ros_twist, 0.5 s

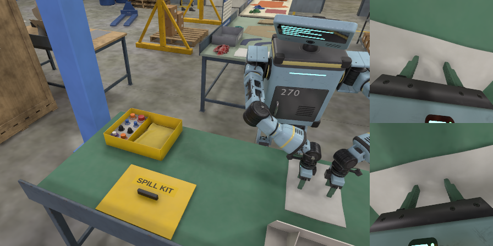R 405 31 16, -1 0 -100, -99 17 1, 62. L 430 161 16, 0 0 -100, 98 -17 0, 63. Base. Camera 1322 -379 996, -79 -16 -59, -19 98 -1

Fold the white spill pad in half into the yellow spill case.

right_twist: {linear: {x: 0.000, y: -0.001, z: -0.004}, angular: {x: 0.00, y: -0.01, z: 0.00}}
right_gripper: {position: 0.059}
left_twist: {linear: {x: -0.001, y: -0.001, z: -0.004}, angular: {x: 0.00, y: 0.01, z: 0.00}}
left_gripper: {position: 0.060}
cmd_vel: {linear: {x: 0.000, y: 0.000}, angular: {z: 0.000}}
